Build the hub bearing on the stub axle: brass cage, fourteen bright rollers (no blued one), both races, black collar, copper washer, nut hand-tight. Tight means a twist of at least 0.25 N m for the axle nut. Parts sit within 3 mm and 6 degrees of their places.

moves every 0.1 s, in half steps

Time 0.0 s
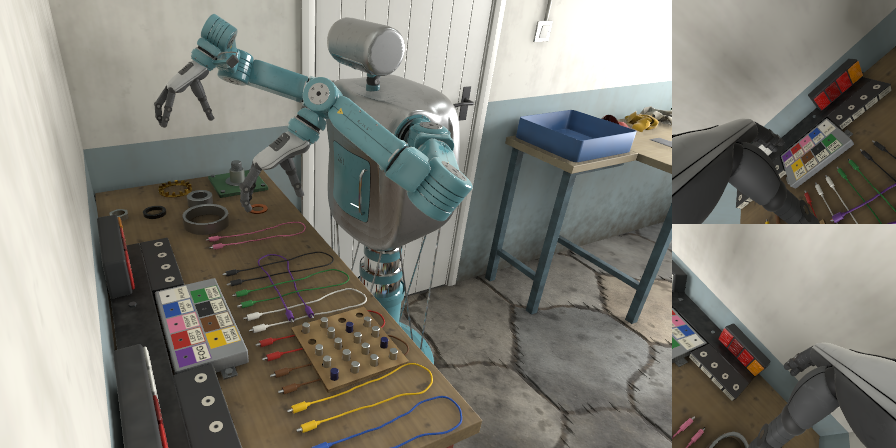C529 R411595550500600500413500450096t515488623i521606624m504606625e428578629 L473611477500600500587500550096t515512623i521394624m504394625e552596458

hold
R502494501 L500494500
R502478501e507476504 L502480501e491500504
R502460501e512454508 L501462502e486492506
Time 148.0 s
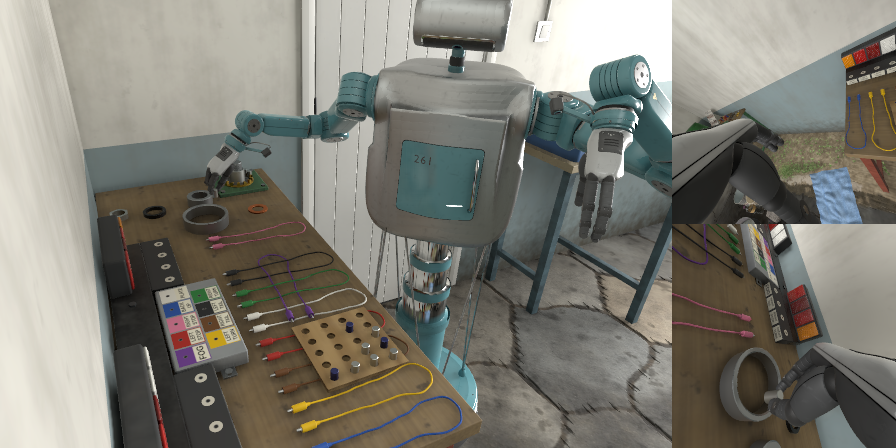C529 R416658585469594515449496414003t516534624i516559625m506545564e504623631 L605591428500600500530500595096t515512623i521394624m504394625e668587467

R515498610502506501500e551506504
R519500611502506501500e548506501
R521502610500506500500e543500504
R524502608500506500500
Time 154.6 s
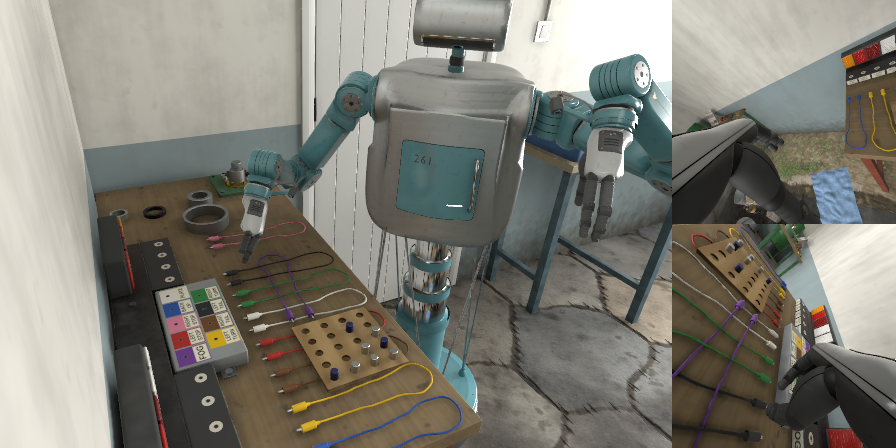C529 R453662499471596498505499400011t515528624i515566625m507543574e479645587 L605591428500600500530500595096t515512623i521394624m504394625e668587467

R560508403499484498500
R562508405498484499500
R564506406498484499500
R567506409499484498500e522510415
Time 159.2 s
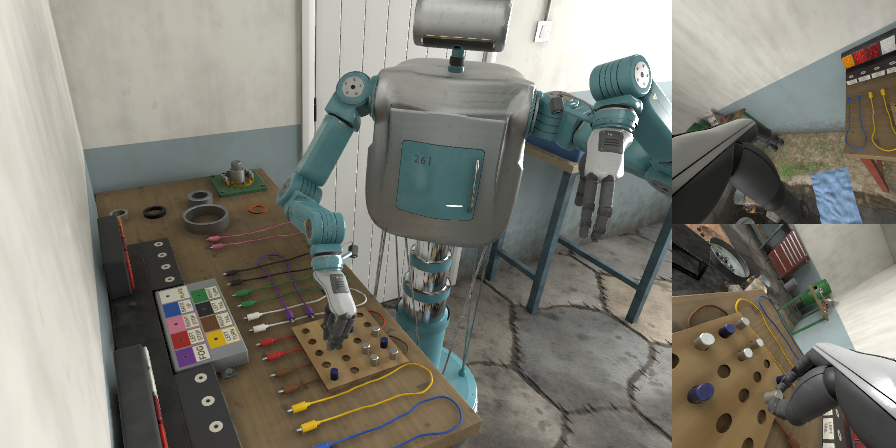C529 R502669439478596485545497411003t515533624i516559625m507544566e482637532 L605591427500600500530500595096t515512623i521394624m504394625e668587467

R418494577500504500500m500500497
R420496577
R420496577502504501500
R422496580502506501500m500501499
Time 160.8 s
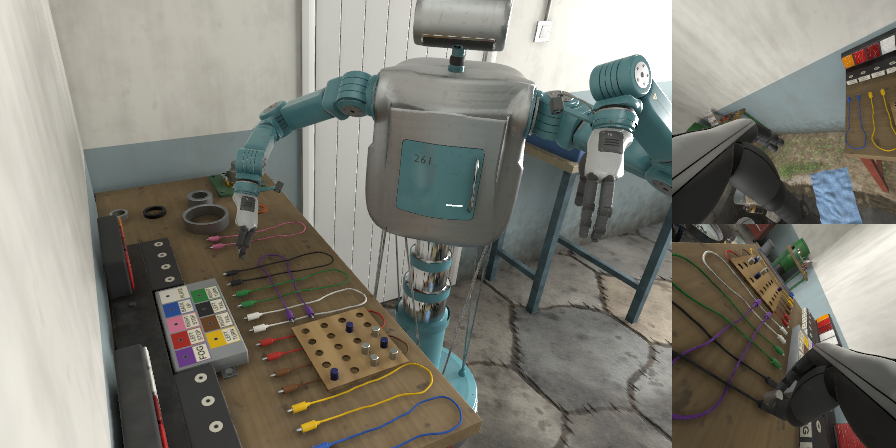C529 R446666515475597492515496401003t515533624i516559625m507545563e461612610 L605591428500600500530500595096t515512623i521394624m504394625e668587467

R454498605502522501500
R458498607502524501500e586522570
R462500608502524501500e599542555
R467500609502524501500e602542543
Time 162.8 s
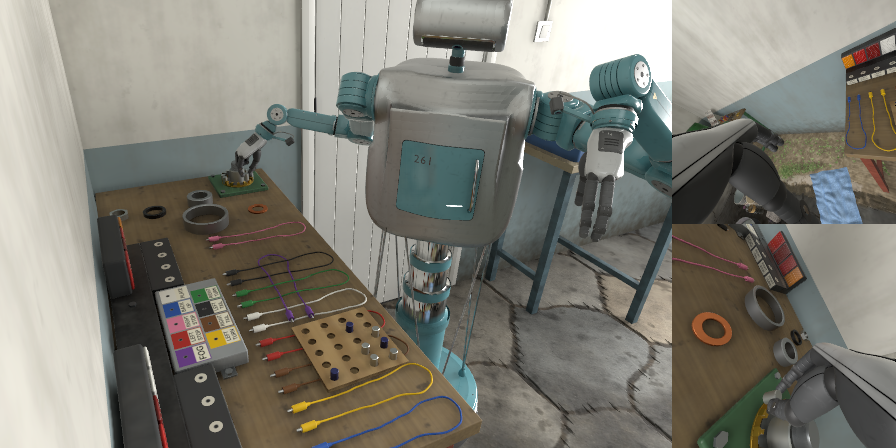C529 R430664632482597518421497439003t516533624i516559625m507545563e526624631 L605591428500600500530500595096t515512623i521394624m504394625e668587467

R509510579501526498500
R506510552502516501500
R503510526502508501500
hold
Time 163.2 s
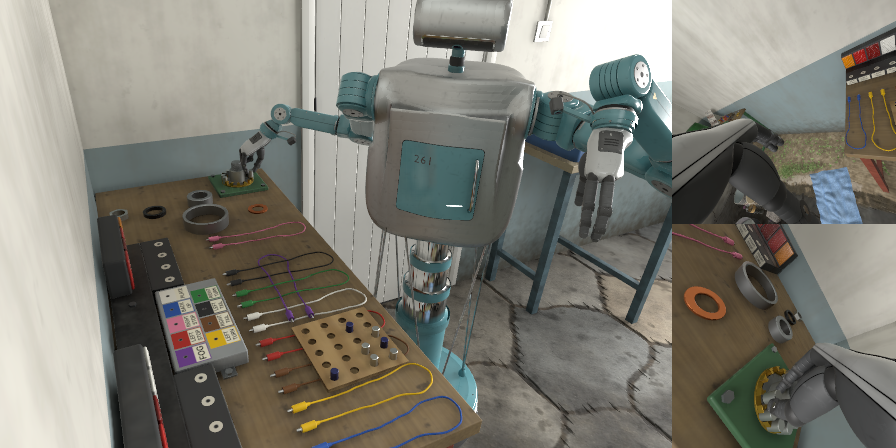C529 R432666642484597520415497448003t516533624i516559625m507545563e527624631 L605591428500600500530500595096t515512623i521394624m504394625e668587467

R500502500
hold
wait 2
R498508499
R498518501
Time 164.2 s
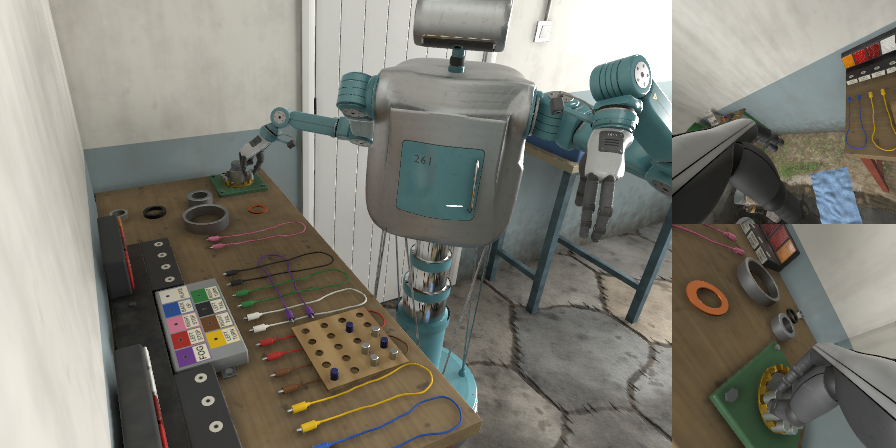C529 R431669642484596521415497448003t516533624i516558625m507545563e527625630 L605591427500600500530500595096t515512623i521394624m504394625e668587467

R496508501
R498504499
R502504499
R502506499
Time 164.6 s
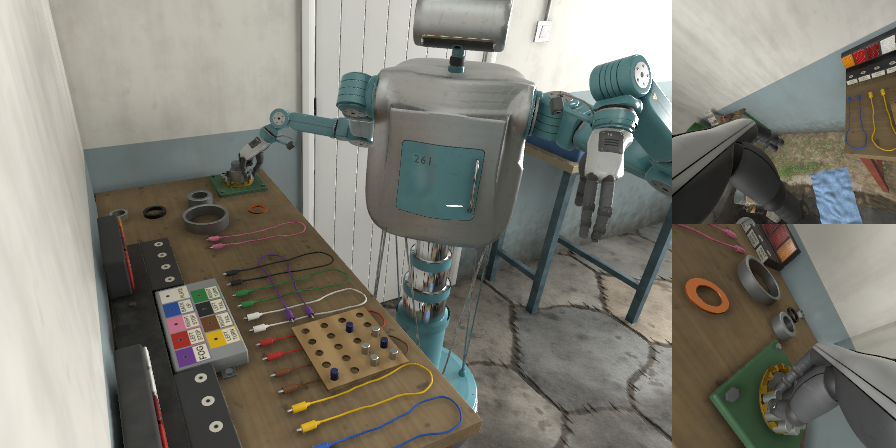C529 R431670642484597521415497448003t516533624i516558625m507545563e526625630 L605591428500600500530500595096t515512623i521394624m504394625e668587467

hold
hold
hold
R500500500t501506498i501495498
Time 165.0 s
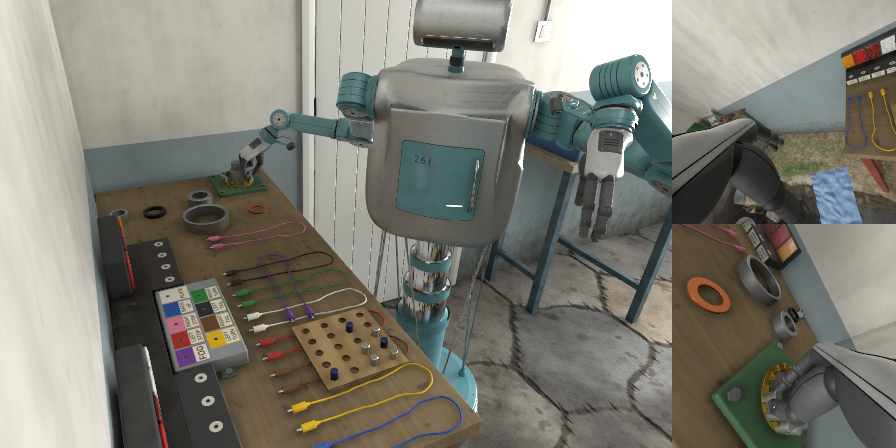C529 R431671642484596521415497448003t516533624i516558625m507545563e527626630 L605591428500600500530500595096t515512623i521394624m504394625e668587467

Rt500499500i500499500
Ri500501500
Rt500499500i500502500
Rt500498500i500502500
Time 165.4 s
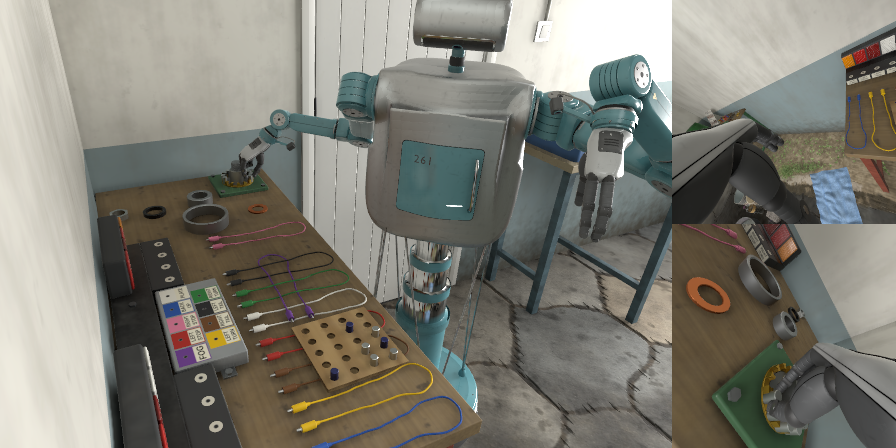C529 R431671642484597521415497448007t516531624i516561625m507545563e527626630 L605591428500600500530500595096t515512623i521394624m504394625e668587467

hold
hold
Ri500502500m500499503
R500494500t500498500i500504500m500499507
R500482500i499504500m499500505
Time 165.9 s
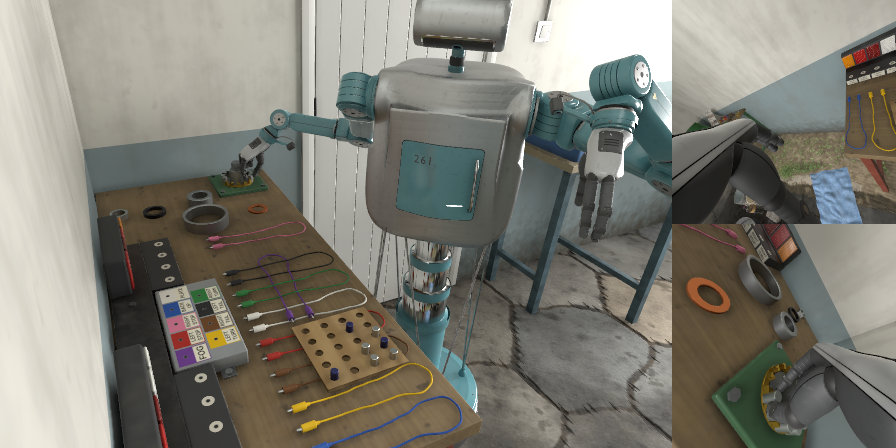C529 R431671642484597521415497448009t516529624i516563625m507544566e527625630 L605591428500600500530500595096t515512623i521394624m504394625e668587467

R498474485500498500500m500500503
R494472461500494500500m500500502
R489476435500488500500t500499500m500500502
R486482409499482502500m500500502
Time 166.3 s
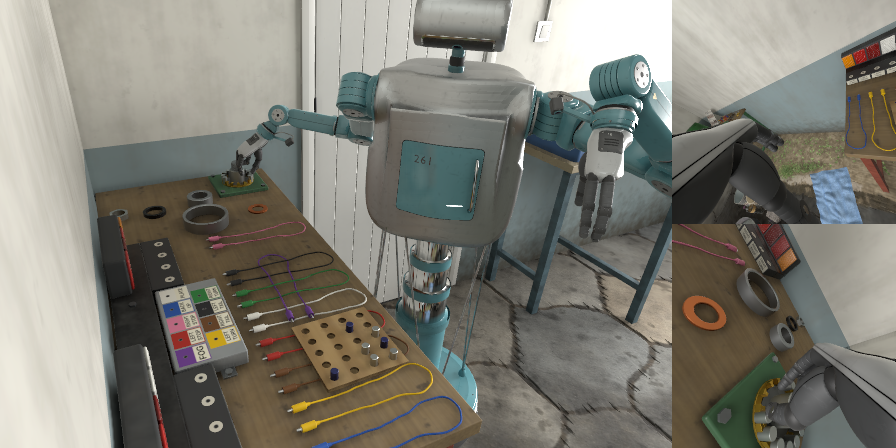C529 R430666636483596520416497445012t516528624i515566625m507544569e526624631 L605591428500600500530500595096t515512623i521394624m504394625e668587467

R488490395499478502500m500500502
R489494389499478502500m500500502e482518489
R492496388499476502500m500500502e477522485
R494498388499476502500m499500502
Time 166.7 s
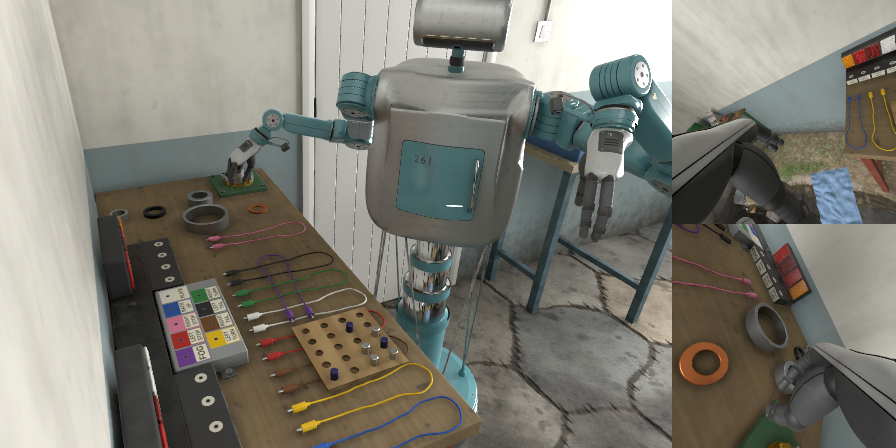C529 R427663611478596517428496431012t515527624i515566625m507543572e523628629 L605591428500600500530500595096t515512623i521394624m504394625e668587467

R498500389500476500500m499500502
R502500388500476500500m500500502
R507502388498476501500
R508502388498474501500
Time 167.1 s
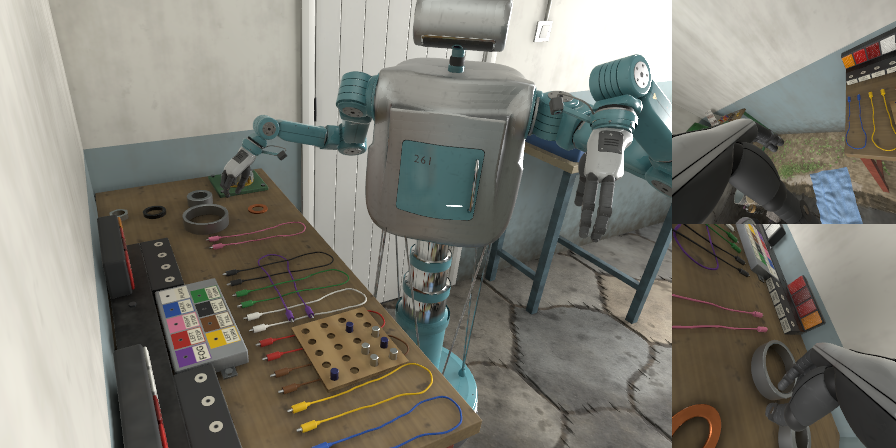C529 R427664587475596513441496419012t515527624i515566625m506543574e517631626 L605591428500600500530500595096t515512623i521394624m504394625e668587467

R512502389500474500500e463522477
R516502390500474500500e461524475
R520500391499474502500e462522473
R526502393499474502500
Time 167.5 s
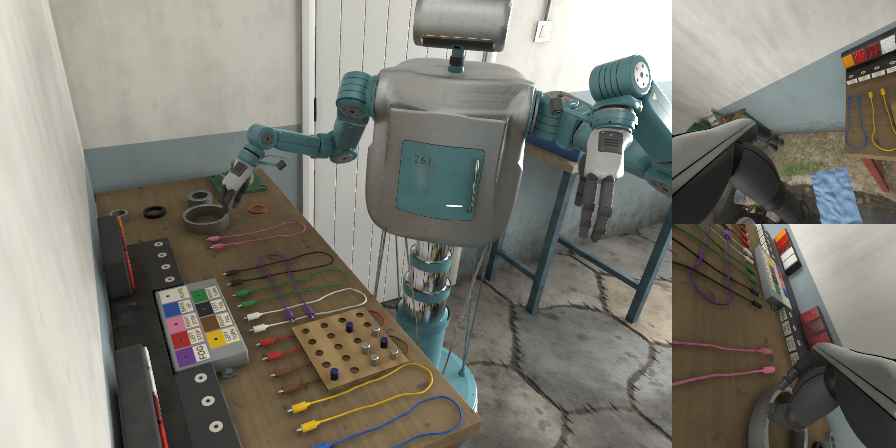C529 R430664563472596508457496410012t515527624i515566625m507543574e508636621 L605591427500600500530500595096t515512623i521394624m504394625e668587467

R530502394499474502500
R533502395499474502500
R538502394499472502500
R543502398500472500500
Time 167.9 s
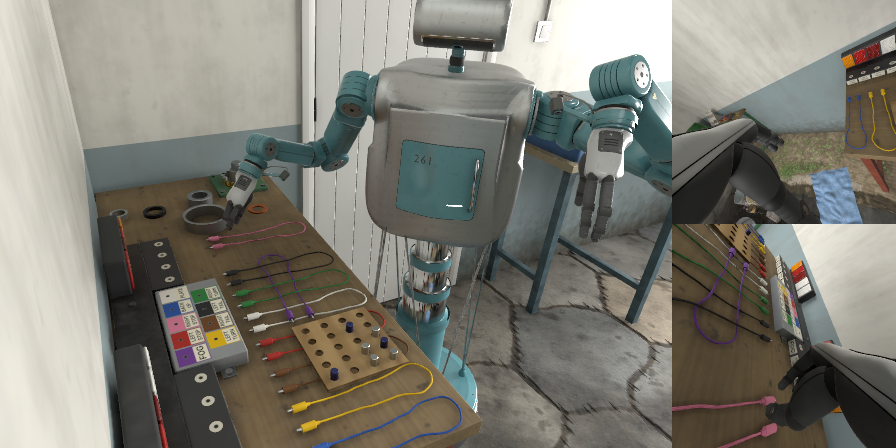C529 R437664540469595503476495403012t515527624i515566625m507543574e500640614 L605591428500600500530500595096t515512623i521394624m504394625e668587467

R546502401500472500500
R550504402498474499500e468522450
R556504404498474501500
R559502407499472502500
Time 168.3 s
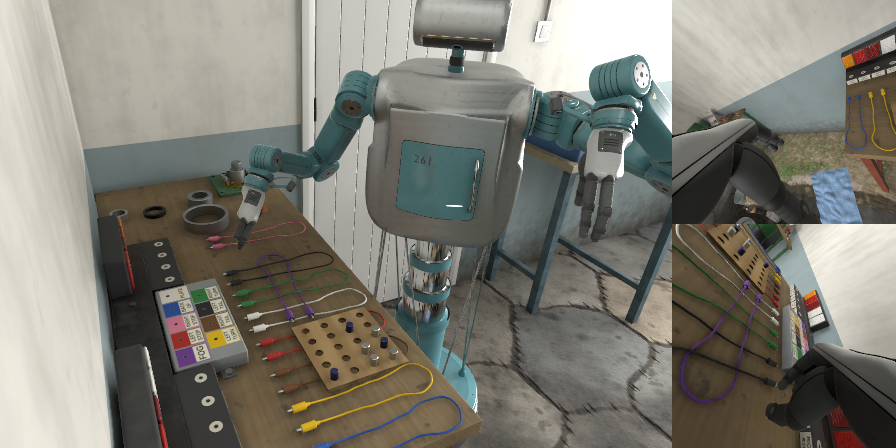C529 R448665519469595497495495400012t515527624i515566625m507543574e492644604 L605591428500600500530500595096t515512623i521394624m504394625e668587467

R563502410500472500500
R566504413500474500500
R572504414500474500500e487518436
R575502417498474501500e494518434
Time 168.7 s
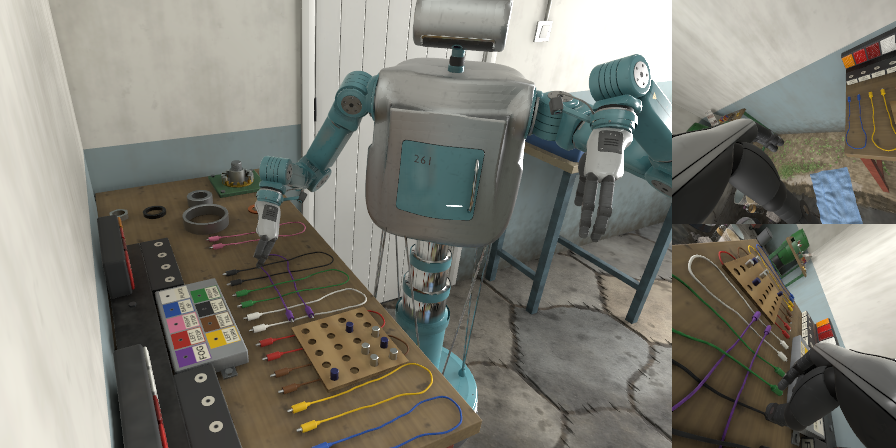C529 R462666500469595491515496401012t515527624i515566625m507543574e487647591 L605591428500600500530500595096t515512623i521394624m504394625e668587467

R578502420498474501500e498518433
R580504423500474500500e500516432
R583504426500474500500e507512429
R586504431500474500500e513510431
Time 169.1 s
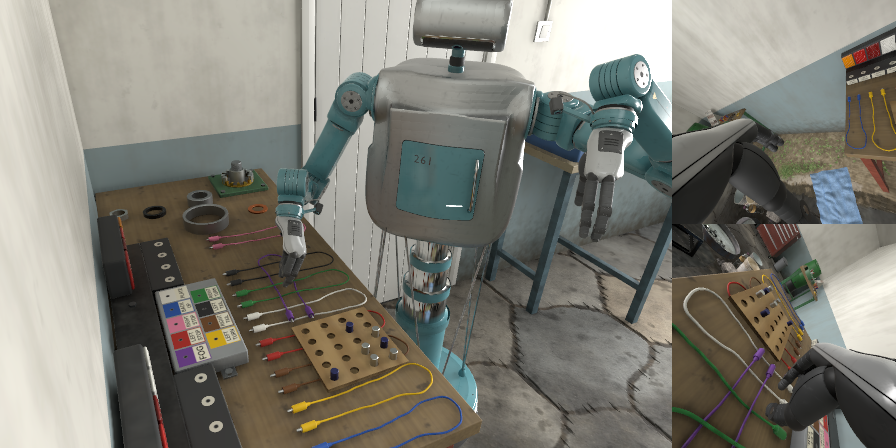C529 R476666485470594486531496405012t515527624i515566625m507543574e487650576 L605591428500600500530500595096t515512623i521394624m504394625e668587467

R587502433500476500500e519510433
R589502435500476500500e523508434
R593504437498476499500e527506435
R594504439498476501500e530504436
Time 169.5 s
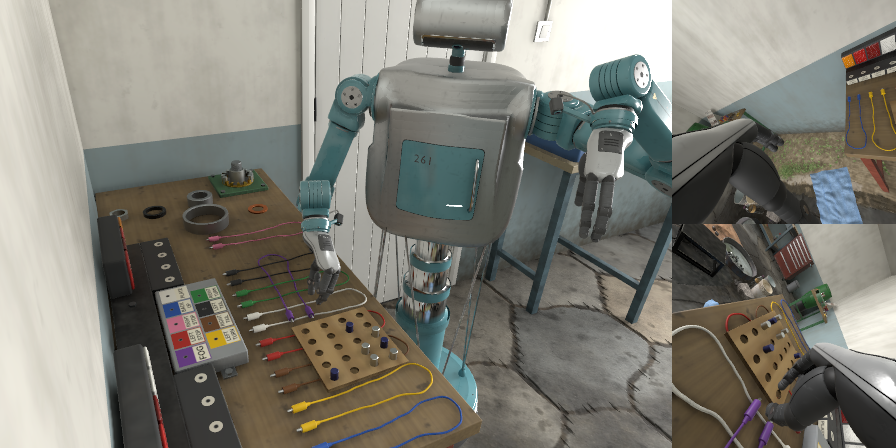C529 R495667470472594481548497412012t515527624i515566625m507543574e491652561 L605591427500600500530500595096t515512623i521394624m504394625e668587467

R595504443499476502500e534502437
R596504446500478500500e522494438
R592506453500480500500e507486444
R580506460500482500500e495482451
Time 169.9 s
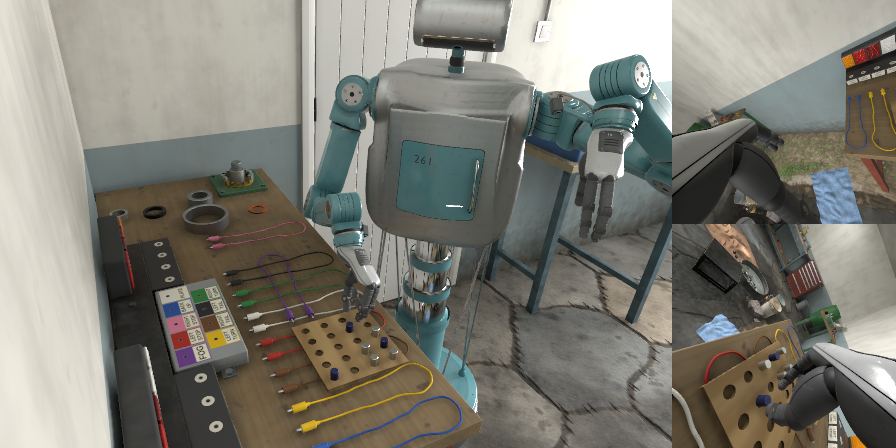C529 R516668458475594477562497421012t515527624i515566625m507543574e496651548 L605591427500600500530500595096t515512623i521394624m504394625e668587467

R558506471498486499500e494486463
R534508483498492499500e499494481
R517506492
R507502498501498498500
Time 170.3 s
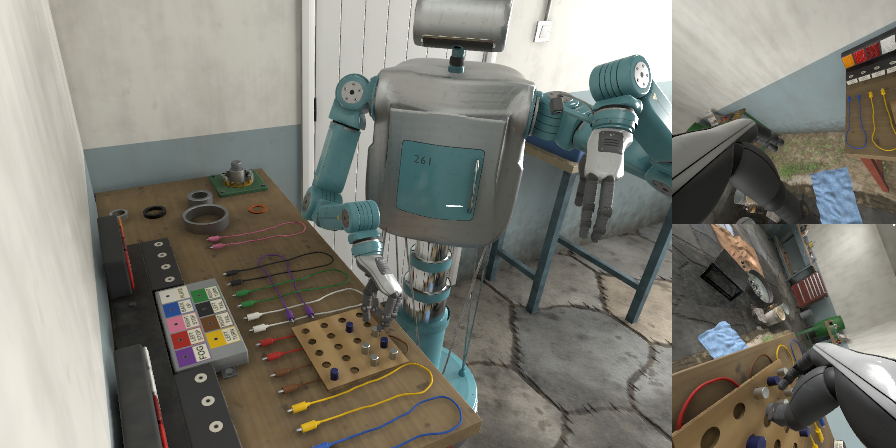C529 R527670452476594474568497427012t515527624i515566625m507543574e496649543 L605591427500600500530500595096t515512623i521394624m504394625e668587467

hold
hold
hold
hold
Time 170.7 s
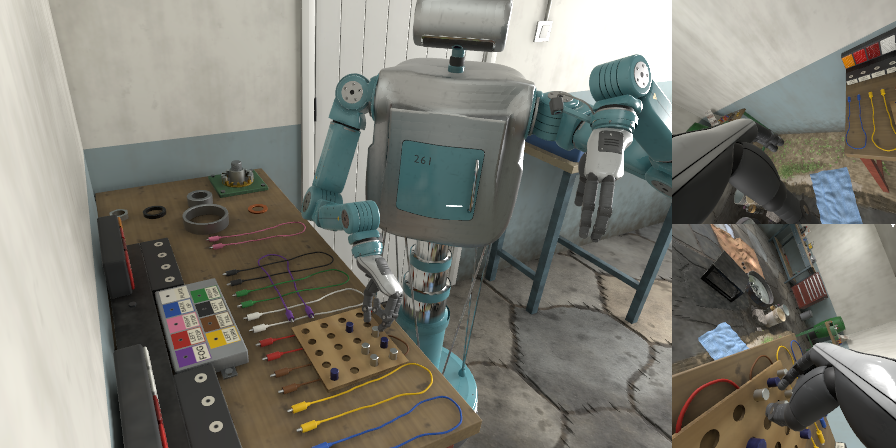C529 R527670452477594474569497427012t515527624i515566625m507543574e496649542 L605591428500600500530500595096t515512623i521394624m504394625e668587467

R501510504
R504520507
R507526506
R505524504
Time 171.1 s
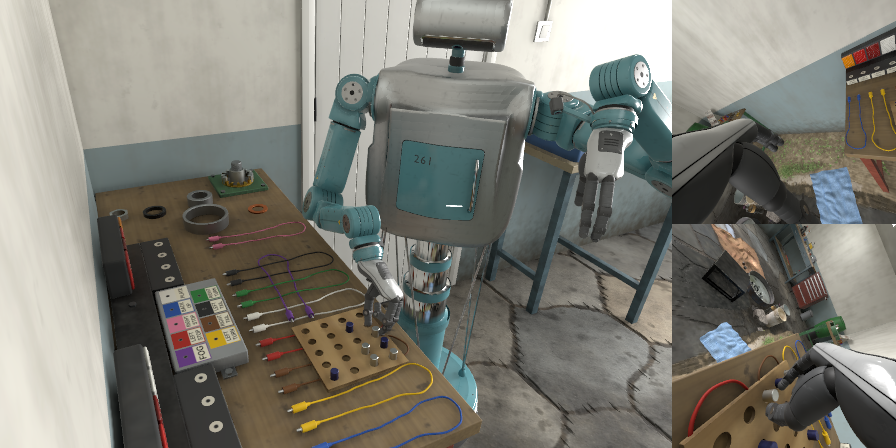C529 R528674453477594475569497427012t515527624i515566625m507543574e496650544 L605591428500600500530500595096t515512623i521394624m504394625e668587467

R501516502
hold
R500500500
Rt500502500i500498500
Rt499504500i500496500
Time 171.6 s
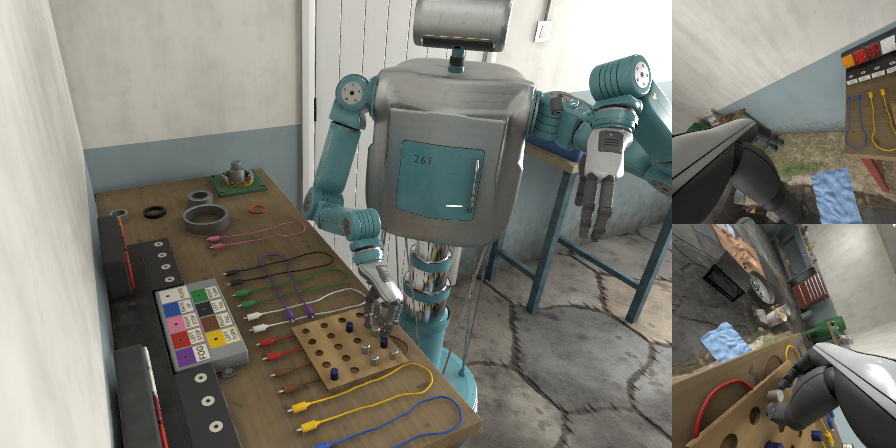C529 R528675453477594475569497427012t515527624i515566625m507543574e497650545 L605591428500600500530500595096t515512623i521394624m504394625e668587467

Ri500496500
Rt500504500i501496500
Rt500499500i500499500
Rt501503499i501496499m500500499
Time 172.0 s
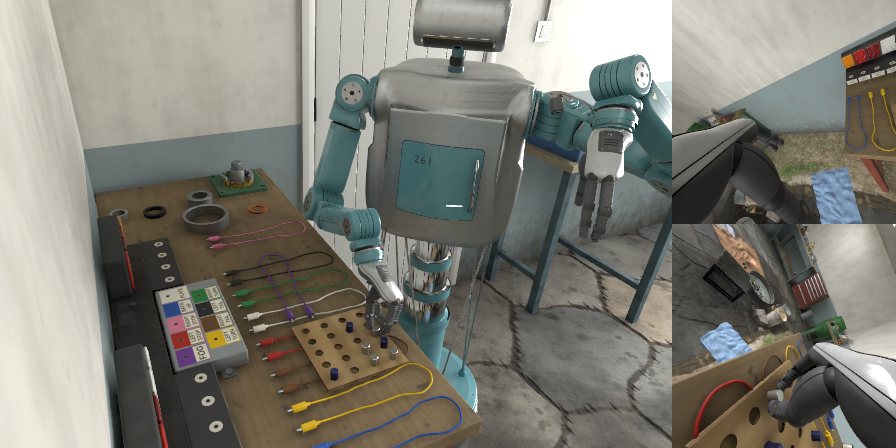C529 R528675453477594474569497427006t515531624i516562625m507543574e497650545 L605591427500600500530500595096t515512623i521394624m504394625e668587467

Rt501508498i501491497m500500497
Rt501512497i502487496
R500498500m500500497
R498486499m500500497
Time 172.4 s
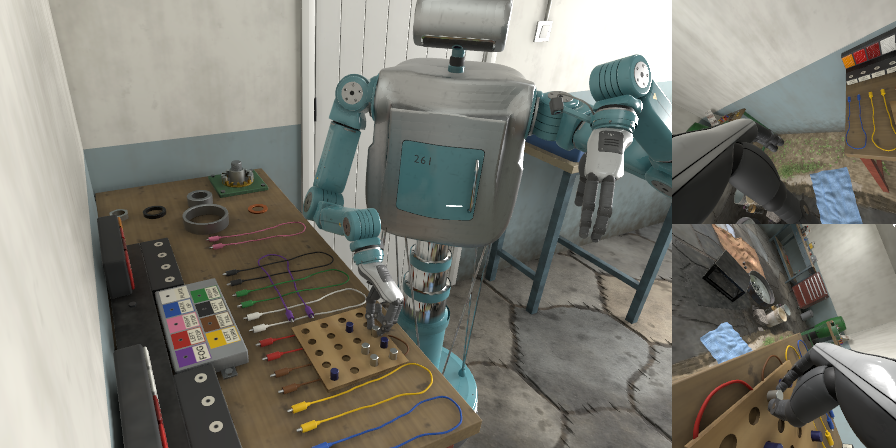C529 R528675453477594475569497427003t515533624i516559625m507543571e497650545 L605591427500600500530500595096t515512623i521394624m504394625e668587467

R493472502500502500500m500500497
R472462511500508500500t501511497m500500497
R447458518500514500500m500500497
R422464528500520500500
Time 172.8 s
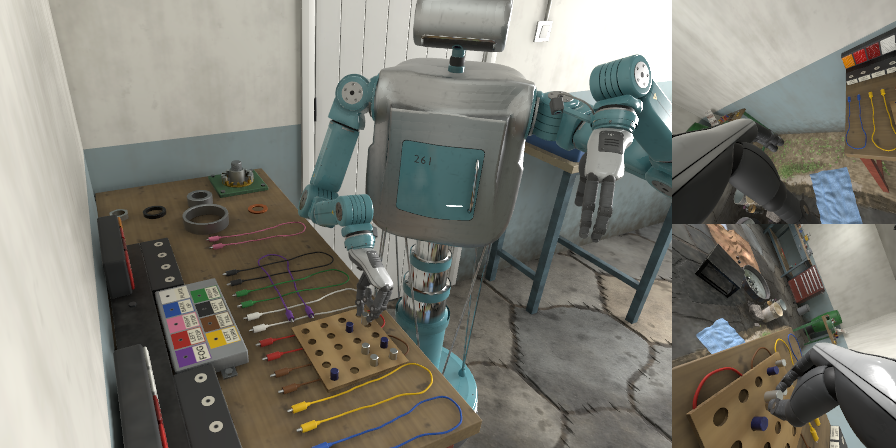C529 R520667456475594476563497423003t515533624i516559625m507544567e493649546 L605591427500600500530500595096t515512623i521394624m504394625e668587467

R405476536500524500500m500500497
R399484542500526500500
R398488544500528500500
R398492546502530501500m500501498e470496556
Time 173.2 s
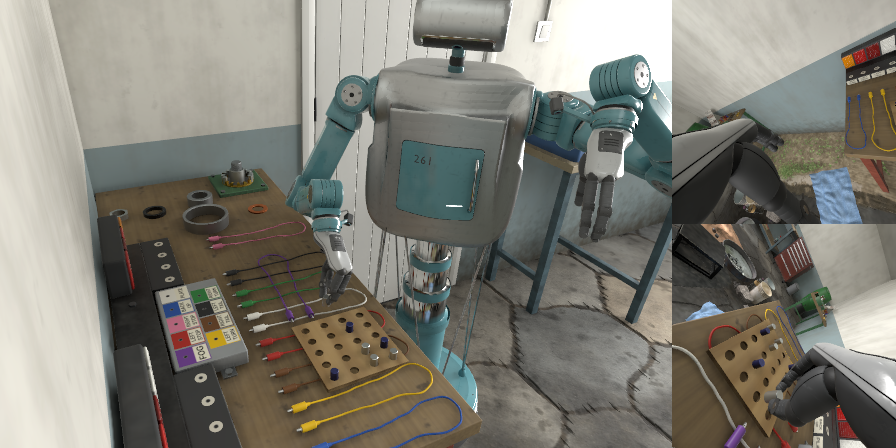C529 R498663465472594481547496412003t515533624i516559625m507544565e484648556 L605591428500600500530500595096t515512623i521394624m504394625e668587467

R399494551502530501500e476496558
R402496554499530502500
R403498556499532502500
R405498558502532501500
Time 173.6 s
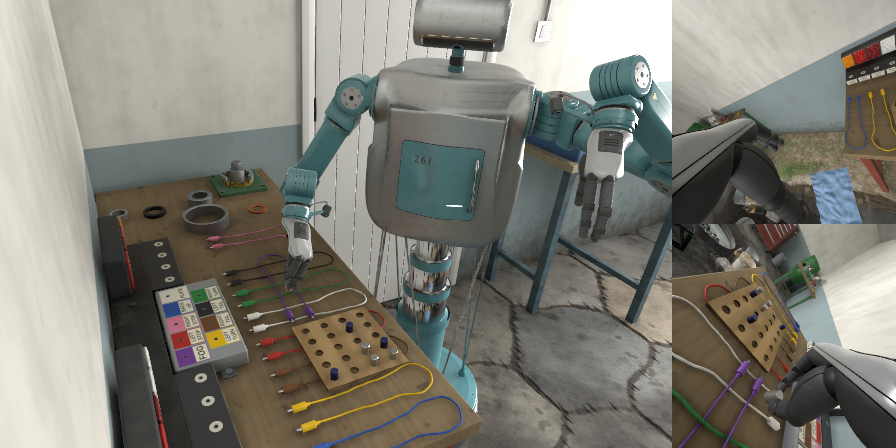C529 R477663477468594488526496403003t515533624i516559625m507545563e479647569 L605591428500600500530500595096t515512623i521394624m504394625e668587467

R407498563502532501500
R410498568499532502500
R414498571499534502500e501492563
R417498574500534500500e509494558
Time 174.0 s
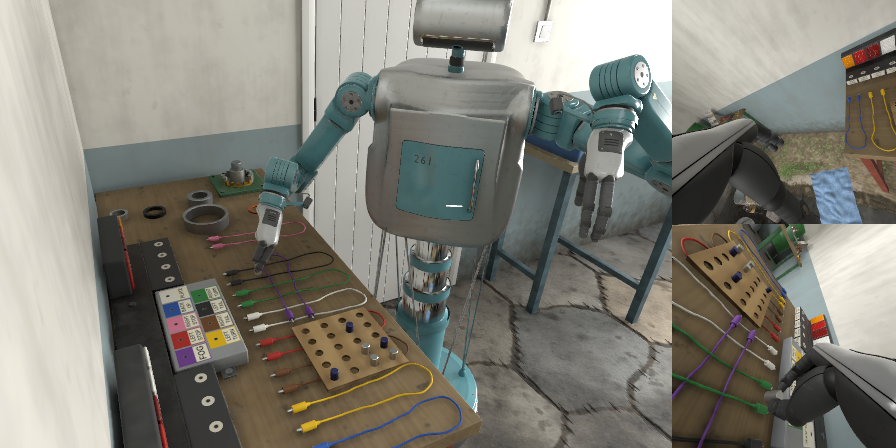C529 R458662493466594496502496400003t515533624i516559625m507545563e477644583 L605591428500600500530500595096t515512623i521394624m504394625e668587467

R420500577502534501500
R425500581502536501500
R430500586502536501500
R433500589500536500500
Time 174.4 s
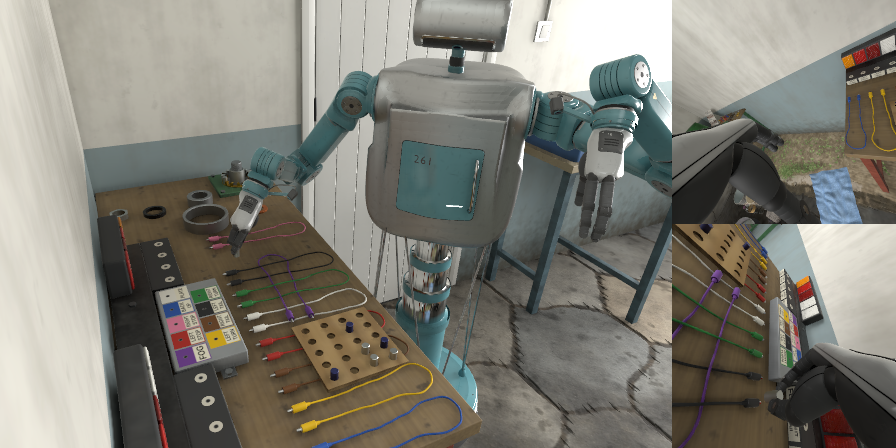C529 R443662511467594505476497403003t515533624i516559625m507545563e480642595 L605591428500600500530500595096t515512623i521394624m504394625e668587467

R437500592499536502500
R442500596501536502500
R449502600502536501500
R455502602502536501500
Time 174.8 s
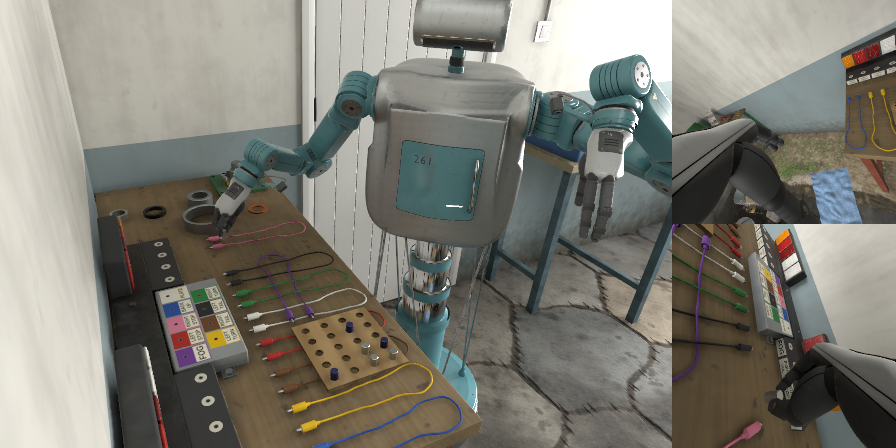C529 R431662532469594514452497413003t515533624i516559625m507545563e487641606 L605591427500600500530500595096t515512623i521394624m504394625e668587467

R459500603502536501500
R464500606502536501500
R470502608500534500500
R476502609500534500500
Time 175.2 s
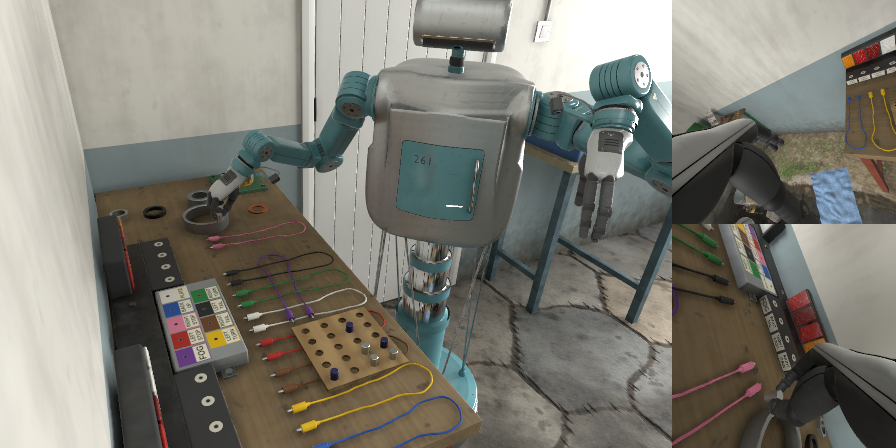C529 R425662552473594520433497426003t515533624i516559625m507545563e497640613 L605591427500600500530500595096t515512623i521394624m504394625e668587467

R479502611502534501500
R486502610502534501500
R490502611502532501500
R495500613502532501500
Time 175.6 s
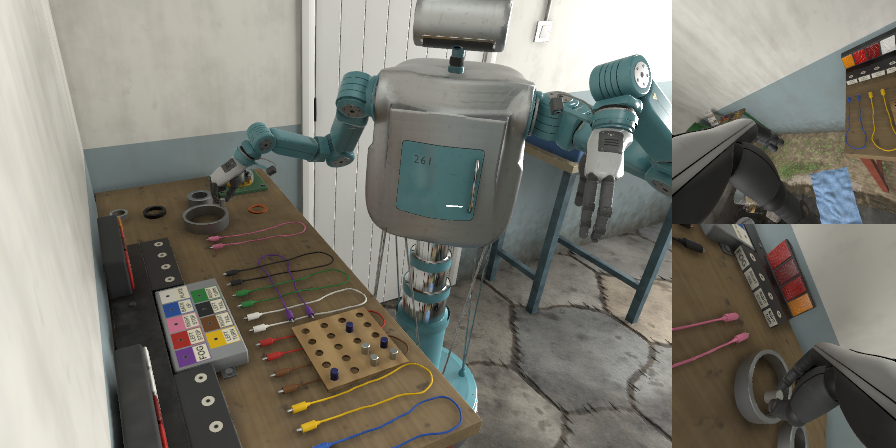C529 R421663579480594527416497447003t515533624i516559625m507545563e506637619 L605591427500600500530500595096t515512623i521394624m504394625e668587467

R500502612502532501500
R502502611500532500500
R506502612500530500500
R511502611502528501500
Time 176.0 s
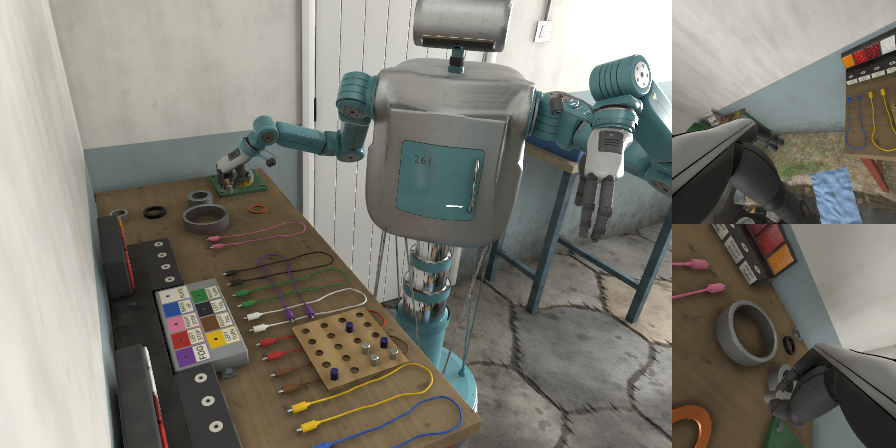C529 R423663604486594531406497467003t515533624i516559625m507545563e516635623 L605591427500600500530500595096t515512623i521394624m504394625e668587467

R512504611502528501500
R517506611500528500500
R519506609500528500500
R519508597502524501500
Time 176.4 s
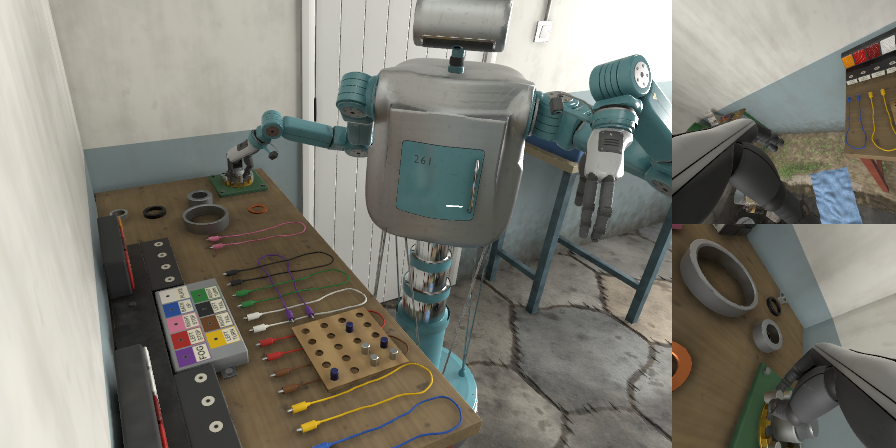C529 R427664627493594533401497487003t515533624i516559625m507545563e523632625 L605591428500600500530500595096t515512623i521394624m504394625e668587467

R517510580502520501500
R511512551502514501500
R505510526
R502506509500502500500
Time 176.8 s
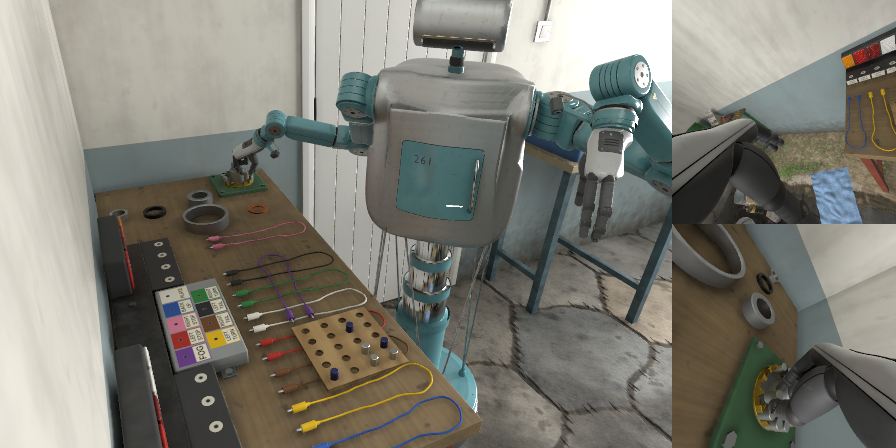C529 R429667637495594534400497495003t515533624i516559625m507545563e526631626 L605591428500600500530500595096t515512623i521394624m504394625e668587467

hold
hold
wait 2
R500508500
R502516501
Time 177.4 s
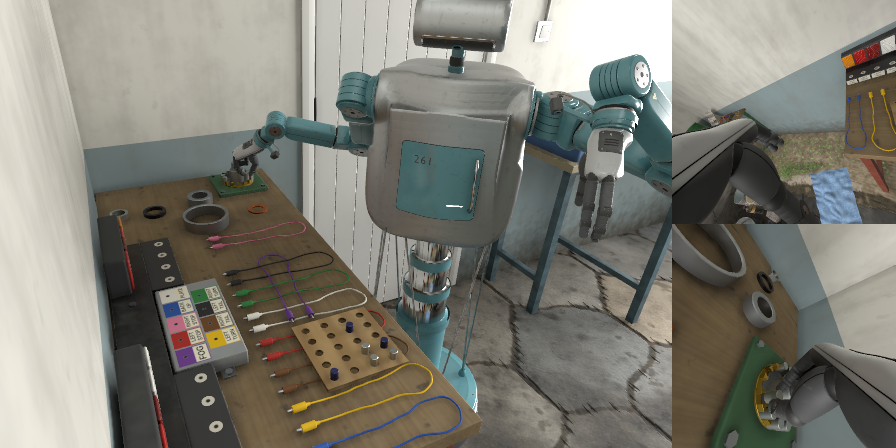C529 R429668637496594534400497495003t515533624i516559625m507545563e526631626 L605591428500600500530500595096t515512623i521394624m504394625e668587467

R502518501
R500512500
R498506501
R497504503
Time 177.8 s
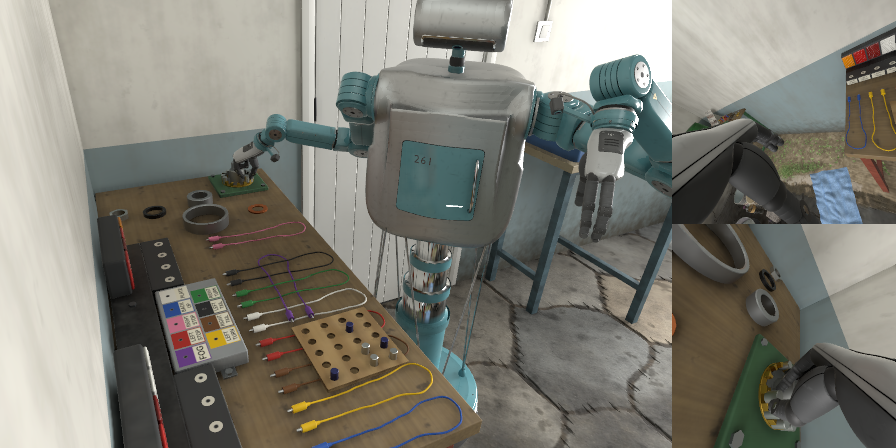C529 R429670637496594534400497495003t515533624i516559625m507545563e527632625 L605591427500600500530500595096t515512623i521394624m504394625e668587467

R498504501t503511497i501490497
R500502500
R501504498
R501506498
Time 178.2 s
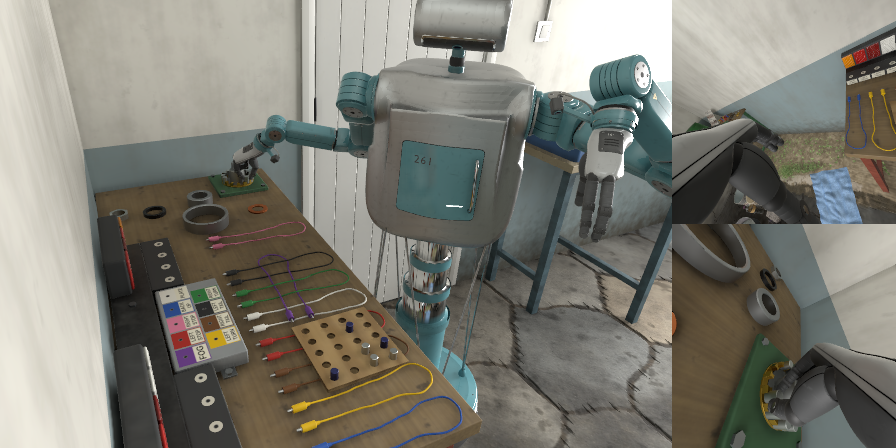C529 R429671637496594534400497495003t516533624i516559625m507545563e526632625 L605591428500600500530500595096t515512623i521394624m504394625e668587467

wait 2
R500500500
hold
Rt501508497i501492497
Rt500503499i500497499
Rt500499500i500501500
Rt500499500i500501500
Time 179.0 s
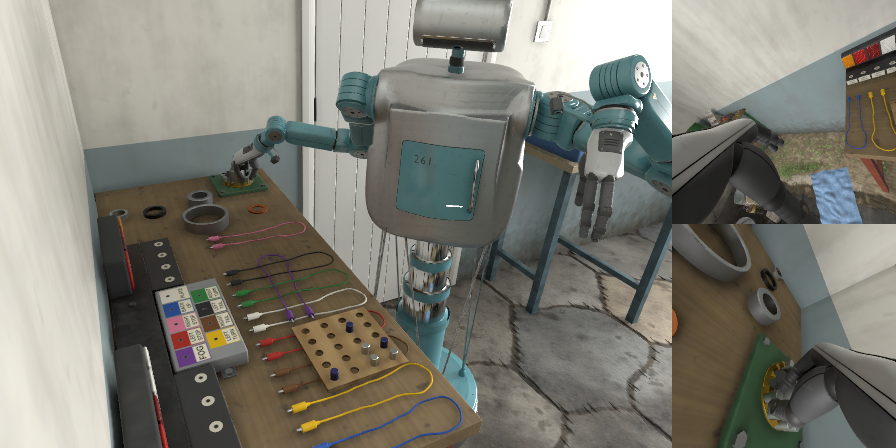C529 R429671637496594534400497495004t515533624i516560625m507545563e527632624 L605591428500600500530500595096t515512623i521394624m504394625e668587467

Rt500498500i500502500
Ri500502500
hold
Rm500500502
R500498500t500497500i499503500
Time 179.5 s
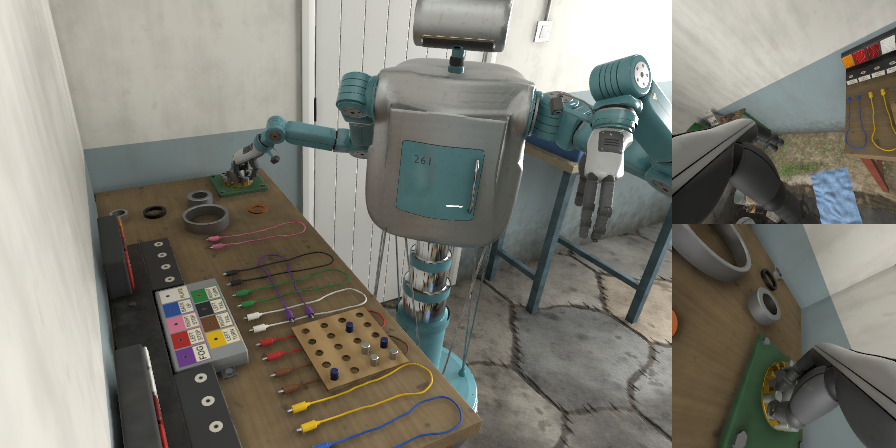C529 R429671637496594534400497495008t515531624i516563625m507545564e527632624 L605591428500600500530500595096t515512623i521394624m504394625e668587467

R500490500m500499507
R499480496i500503500m500499504
R494480476500496500500
R489484449500492500500m499499504e486512490
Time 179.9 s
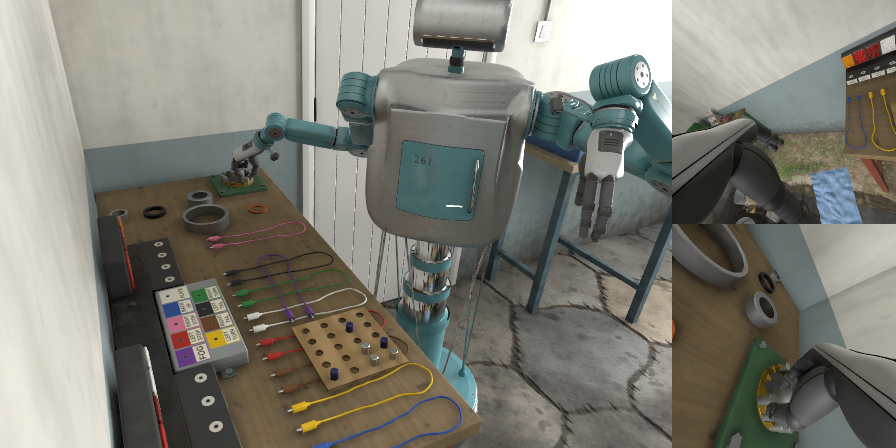C529 R429668635495594534400497494012t515528624i515566625m507543569e526632625 L605591428500600500530500595096t515512623i521394624m504394625e668587467

R483490420500488500500t500499501
R479494398500486500500
R479496388500484500500m500500502
R482496385500484500500m500501502
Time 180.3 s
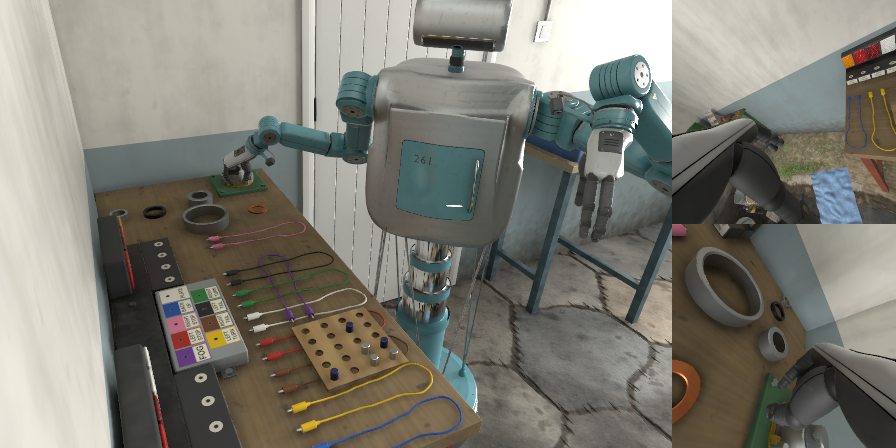C529 R424666615492594534401497484012t515527625i516567625m506542572e520636621 L605591428500600500530500595096t515512623i521394624m504394625e668587467

R486498386500484500500
R489500385500482500500
R491500385500480500500
R495500384498482499500
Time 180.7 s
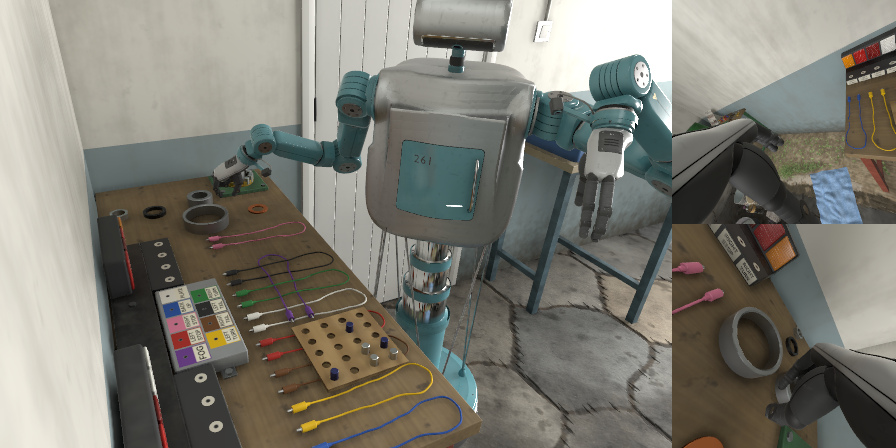C529 R421666590487594533404497471013t515527625i516567625m506543574e511641615 L605591428500600500530500595096t515512623i521394624m504394625e668587467

R501500386498482499500
R505500385500480500500
R509500386500480500500
R511502385498482499500
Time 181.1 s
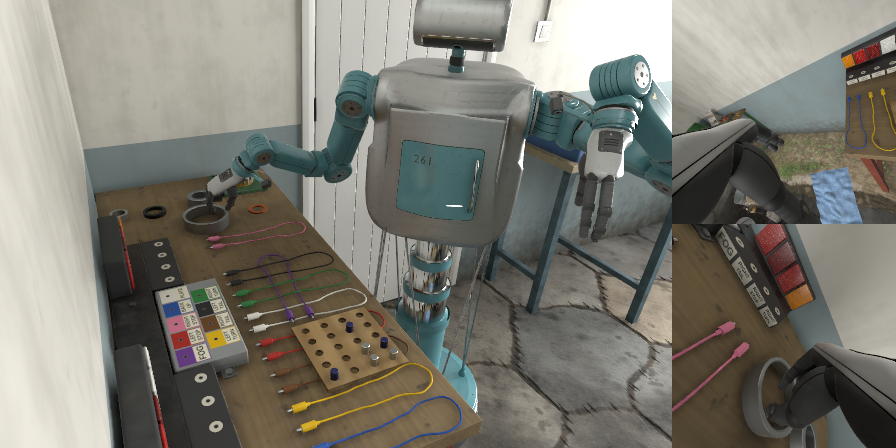C529 R422666569483594531408497460013t515527625i516567625m506543574e503646606 L605591428500600500530500595096t515512623i521394624m504394625e668587467

R517502386498480499500
R521500388500480500500
R527500389500480500500
R531500388500480500500
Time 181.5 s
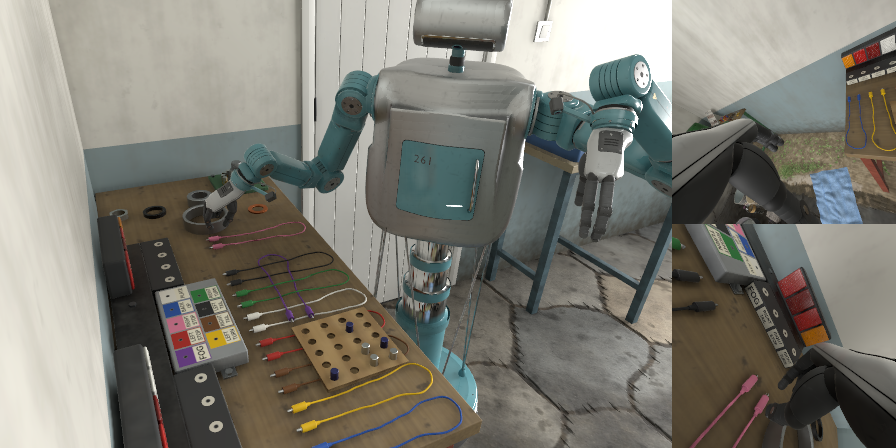C529 R426666541479594528416497446013t515527625i516567625m506543574e496649595 L605591428500600500530500595096t515512623i521394624m504394625e668587467

R539502390498480499500
R542502393498480499500
R548502397498478499500
R551500398500478500500
